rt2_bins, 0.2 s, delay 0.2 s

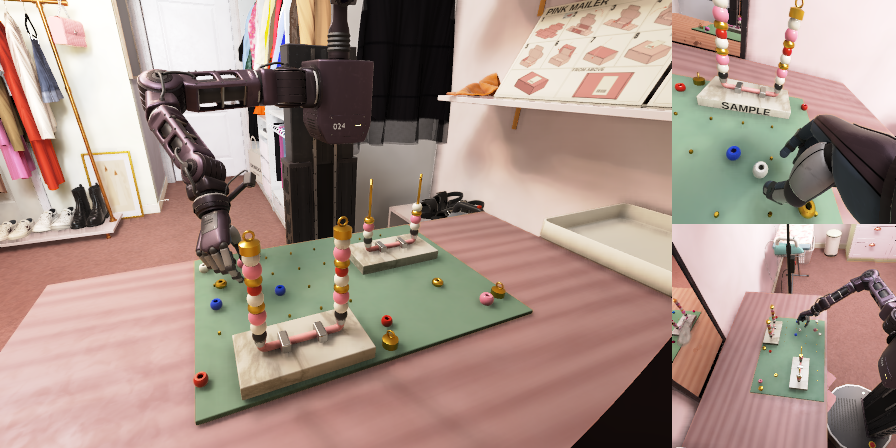R 467 -381 51, 18 38 -91, 90 -43 0, 20, tips 13 17 104, 13 62 105, 6 37 62, -9 34 55, -18 33 50. Base. Camera 992 -435 370, -83 38 -41, 41 91 1

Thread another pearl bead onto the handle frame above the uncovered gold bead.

0 130 130 125 128 128 128 192 128 128 128 128 128 128 128 128 128 128 128 128 128 128 128 128 128 128
